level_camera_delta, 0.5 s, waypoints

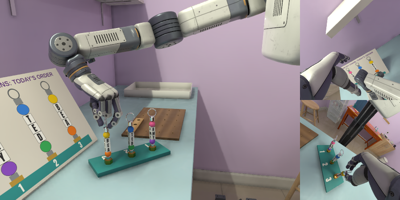R -125 222 601, 0 100 -1, 95 0 -30, 16, tips 15 32 124, 24 61 125, 7 64 125, -10 40 66, -21 39 59. L -215 -131 642, 0 100 0, 98 0 -21, 96, tips 15 12 123, 21 -106 124, 4 -106 125, -13 -107 122, -28 -104 102. Camera 364, 0 26 97, 100 2 0

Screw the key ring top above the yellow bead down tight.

R500500502502479500485t500507500i500490501m500492500r500500500l500500500 L500500501
